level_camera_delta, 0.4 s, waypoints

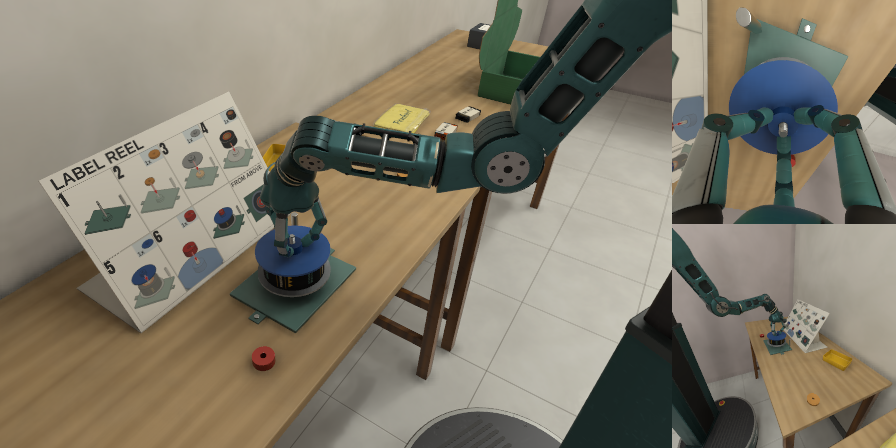R -75 582 685, 0 100 0, 69 0 -72, 29, tips 0 -23 151, 19 11 151, -19 11 151. Base. Camera 687, 0 62 79, 100 -1 0

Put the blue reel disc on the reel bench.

R500482500500500500484t500520490i475485484m526485483 B500500500
